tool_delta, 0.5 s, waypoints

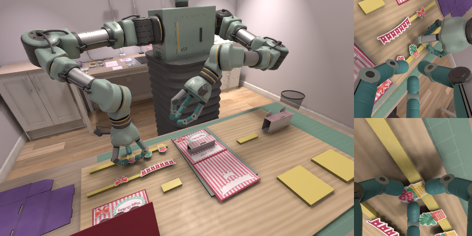R -189 440 450, 0 100 0, 58 0 81, 30, tips 0 -22 134, 23 12 133, -18 11 135. L -18 304 489, -64 71 -29, -64 -71 -30, 16, tips 0 16 147, 14 -8 147, -14 -8 147. Base. Camera 459, -3 53 85, 100 6 0

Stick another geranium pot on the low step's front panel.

R500500501500500500499t500499498i497498499m500499497 L501500500i500500500m500500500 B500500500
